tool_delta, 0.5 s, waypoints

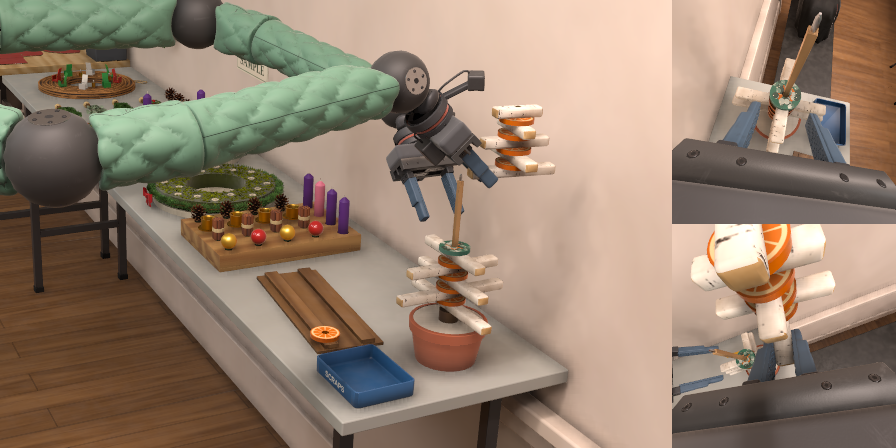R 245 515 1593, 67 71 22, 31 0 -95, 20. L 204 638 1770, 32 71 -63, -89 0 -46, 59. Camera 1628, 2 35 94, 100 -4 0

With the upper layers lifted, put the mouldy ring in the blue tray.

R501505499499501500480 L511502521500500500503
